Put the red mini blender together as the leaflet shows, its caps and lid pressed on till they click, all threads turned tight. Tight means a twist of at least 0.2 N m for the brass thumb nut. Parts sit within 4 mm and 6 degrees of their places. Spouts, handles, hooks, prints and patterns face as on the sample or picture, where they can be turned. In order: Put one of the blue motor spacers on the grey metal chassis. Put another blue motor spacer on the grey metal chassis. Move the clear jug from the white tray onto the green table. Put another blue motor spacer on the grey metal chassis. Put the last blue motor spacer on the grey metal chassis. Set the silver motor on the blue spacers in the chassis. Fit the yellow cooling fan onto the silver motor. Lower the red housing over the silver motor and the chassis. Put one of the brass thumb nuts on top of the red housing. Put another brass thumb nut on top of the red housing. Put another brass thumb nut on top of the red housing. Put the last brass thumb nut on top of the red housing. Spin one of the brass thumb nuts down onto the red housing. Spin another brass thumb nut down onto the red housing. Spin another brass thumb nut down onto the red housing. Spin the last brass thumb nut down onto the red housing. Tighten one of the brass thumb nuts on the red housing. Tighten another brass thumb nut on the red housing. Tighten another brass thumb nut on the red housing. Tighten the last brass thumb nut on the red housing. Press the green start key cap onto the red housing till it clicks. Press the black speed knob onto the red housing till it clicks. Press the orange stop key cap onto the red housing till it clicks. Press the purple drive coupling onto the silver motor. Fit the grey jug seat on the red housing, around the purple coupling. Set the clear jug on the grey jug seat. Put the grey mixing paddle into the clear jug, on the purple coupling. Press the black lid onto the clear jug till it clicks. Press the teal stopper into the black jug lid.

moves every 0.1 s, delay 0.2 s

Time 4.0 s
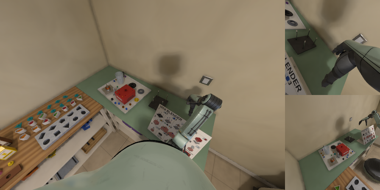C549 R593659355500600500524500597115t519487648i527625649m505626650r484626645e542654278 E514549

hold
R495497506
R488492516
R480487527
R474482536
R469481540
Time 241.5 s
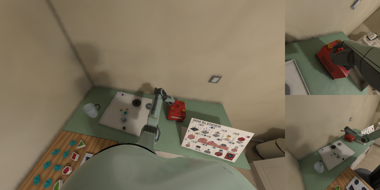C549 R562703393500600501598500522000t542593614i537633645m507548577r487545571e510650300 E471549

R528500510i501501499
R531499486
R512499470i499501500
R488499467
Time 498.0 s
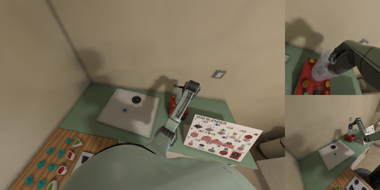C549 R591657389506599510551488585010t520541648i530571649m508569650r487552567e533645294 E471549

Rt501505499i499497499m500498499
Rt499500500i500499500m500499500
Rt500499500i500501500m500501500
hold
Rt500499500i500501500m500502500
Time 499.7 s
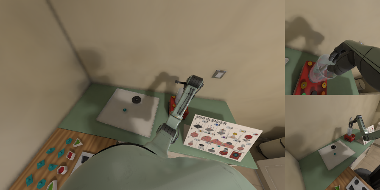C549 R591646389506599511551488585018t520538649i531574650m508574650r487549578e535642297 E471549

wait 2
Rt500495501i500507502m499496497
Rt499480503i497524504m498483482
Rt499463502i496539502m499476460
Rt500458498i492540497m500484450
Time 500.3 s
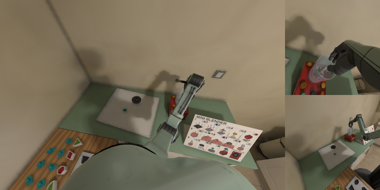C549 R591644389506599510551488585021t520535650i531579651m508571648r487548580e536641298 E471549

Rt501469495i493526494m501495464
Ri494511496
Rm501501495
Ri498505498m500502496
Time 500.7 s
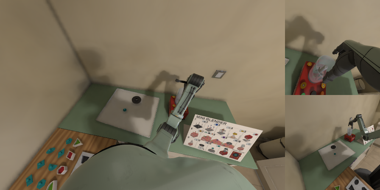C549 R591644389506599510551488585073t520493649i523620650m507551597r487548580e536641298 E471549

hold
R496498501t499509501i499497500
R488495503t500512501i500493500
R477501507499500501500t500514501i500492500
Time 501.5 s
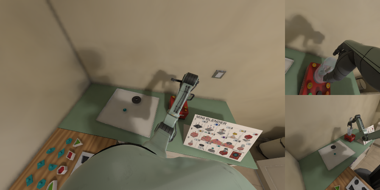C549 R581646392505599510551489585061t520502649i520611650m507553590r487548580e530643299 E471549

R456525513t501511485i500490490
R456524513499500501500t502510483i502491485
R456525513499499501500t501505490i501496492
R456525513499499501500t501503494i501497492
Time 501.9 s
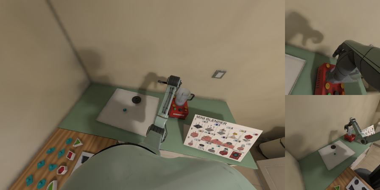C549 R561657398504600507551491586039t520517641i520597645m507553590r487548580e519648298 E471549

R455525513499500501500t500503497i499500501
R455524514499500501500t501505497i500497502m501500497r500500498
R456525513t500500499i501498496m501500500r500500501
R456525513499499501500t500500502i501497497m500499500r500500499
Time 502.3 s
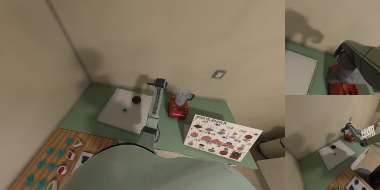C549 R542668404503600506551494586030t522523629i521592634m507553590r487548580e509651297 E471549

R455524513499499501500t500502502i501495497m500500497r500501497
R456524513499500501500t500498500i500501498m500500501r500500501
R456524513499500501500t500500499i500500499m500500501r500500501
R456524513t500498499i500502499r500499502
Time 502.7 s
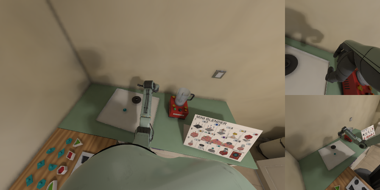C549 R522679409502600504550496586026t522525630i522588633m508552588r487549578e501651298 E471549

R456524513499500501500i500501499
R456525513t500498500i500501499
R456525514499499501500t500499500
R462528512
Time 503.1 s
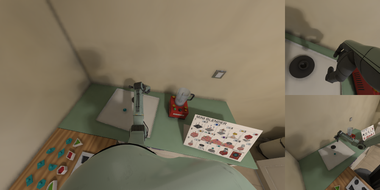C549 R502690415501600501550498586028t522524629i522589631m508552589r487548579e493649301 E471549

R471532509
R482533505
R491529502
R498520500
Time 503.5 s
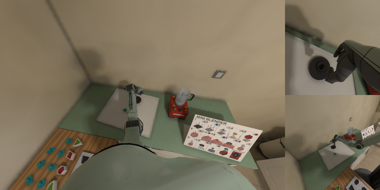C549 R486703420501600500550500587029t522523629i522589630m508552589r487548580e486645306 E471549

hold
R500501500
hold
hold
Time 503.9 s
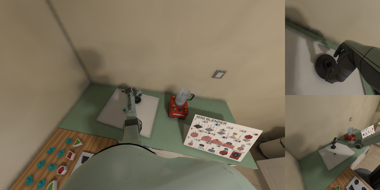C549 R483712421500600500550500587029t522523629i522589630m508552589r487548580e485644307 E471549

R501507500499500500500
R501515499
R501516499
R500514499
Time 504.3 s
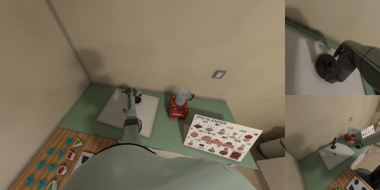C549 R483714421500600500550500587029t522523629i522589630m508552589r487548580e485644308 E471549

R500511500
R500509500
R500505500
hold
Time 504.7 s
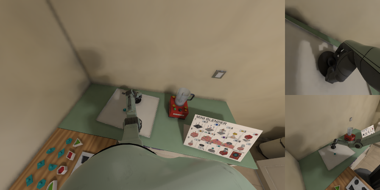C549 R484720420500600499550500587029t522523629i522589630m508552589r487548580e485642309 E471549

hold
Rt500501500i500499501
Rt500504500i500495501
Rt500508500i501492500
Rt500503500i501495500
Rt500499500i500499500
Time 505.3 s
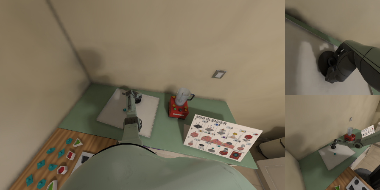C549 R484721421500600500550500587027t522524629i522588631m508552589r487548580e485642310 E471549

Rt501505498i501493498m500500499r500501499
Rt501513496i502487495m500500496r500500496
Rt502519494i503483493
Rm500500496r500500496
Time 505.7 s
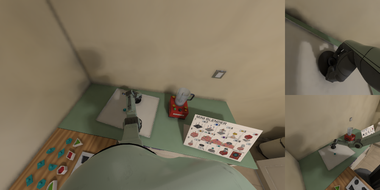C549 R484721420500600500550500587023t522526629i523583630m508552589r487549579e485642310 E471549

Rt501519494i503482492m500500496r500500497
R500499500m500500496r500500497
R500495500m500500496r500501497
R500489500m500500496r500501497
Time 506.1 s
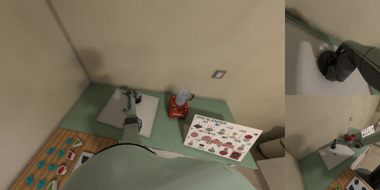C549 R484721420500600500550500587021t522528629i523583630m508553583r487548574e485642310 E471549

R500483500
R500481500m500500497r500501497
R500488500
Rm500501498r500501498
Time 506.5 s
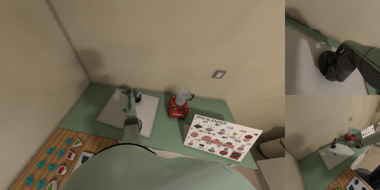C549 R484715420500600500550500587021t522528629i523583630m508553578r487549570e485643308 E471549

hold
Rm500501499r500502499
R500497500
R501486500
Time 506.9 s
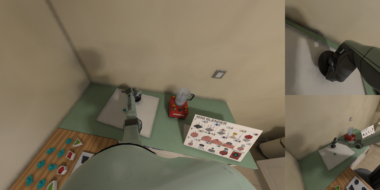C549 R484714420500600500550500587022t522528629i523583630m508554576r487551568e485644308 E471549

R503474499
R512464496
R523460493
R534463490
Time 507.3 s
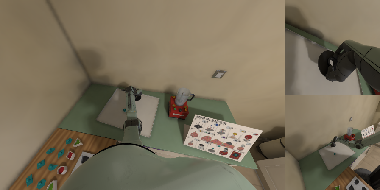C549 R485706420500600500550500587022t522528629i523583630m508554576r487552567e485645307 E471549

R541467489499500501500
R544471488
R544471488
R544471488
